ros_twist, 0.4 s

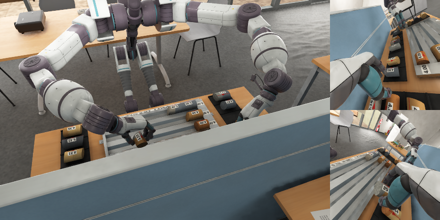R 808 -161 112, 0 10 -100, -17 98 10, 41, tips 22 27 153, 31 88 155, 6 89 154. L 893 296 97, 3 -9 -99, -44 89 -10, 49, tips 21 -23 153, 30 -93 155, 6 -93 155. Base. Camera 1406 -232 873, -67 21 -71, 31 95 -1

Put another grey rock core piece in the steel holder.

right_twist: {linear: {x: -0.116, y: 0.228, z: -0.005}, angular: {x: 0.02, y: -0.01, z: 1.33}}
right_gripper: {position: 0.026}
right_thumb: {thumb_x: 0.000, thumb_y: 0.000, thumb_z: 0.000}
right_index: {index_x: 0.000, index_y: 0.000, index_z: 0.000}
right_middle: {middle_x: 0.000, middle_y: 0.000, middle_z: 0.000}
left_twist: {linear: {x: 0.086, y: 0.081, z: -0.011}, angular: {x: 0.00, y: 0.02, z: 1.33}}
left_gripper: {position: 0.049}
left_thumb: {thumb_x: 0.000, thumb_y: 0.000, thumb_z: 0.000}
left_index: {index_x: 0.000, index_y: 0.000, index_z: 0.000}
left_middle: {middle_x: 0.000, middle_y: 0.000, middle_z: 0.000}
cmd_vel: {linear: {x: 0.000, y: 0.000}, angular: {z: 0.000}}
